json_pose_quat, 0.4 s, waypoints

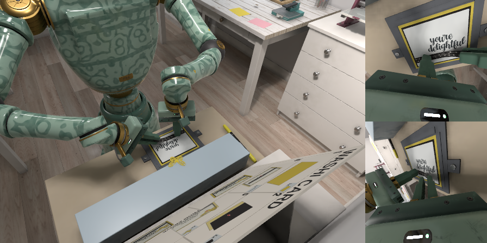R 497 -48 35, 1 76 -64, -1 -64 -76, 8. L 499 37 20, 1 0 -100, -48 -88 0, 0. Base. Camera 945 -219 616, -58 36 -73, 53 85 0
{"right": {"position": [0.497, -0.048, 0.035], "rotation": [0.421, -0.907, 0.006, -0.001], "gripper": 0.008}, "left": {"position": [0.499, 0.037, 0.020], "rotation": [0.000, -0.969, 0.249, -0.005], "gripper": 0.000}, "base": [0.000, 0.000, 0.000]}

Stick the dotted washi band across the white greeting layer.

{"right": {"position": [0.499, -0.074, 0.053], "rotation": [0.432, -0.901, 0.033, -0.016], "gripper": 0.009}, "left": {"position": [0.499, 0.038, 0.022]}}
